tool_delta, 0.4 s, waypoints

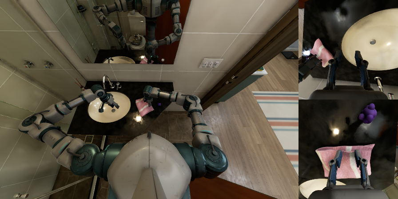R -5 862 414, 1 100 0, 44 -1 -90, 37. L -279 747 332, 21 98 -5, -94 21 26, 39. Base. Head 0 62. Camera 1771, 0 88 47, 100 0 0

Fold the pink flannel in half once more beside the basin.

R505502458500500510502 L500500500 B500500500 E500500
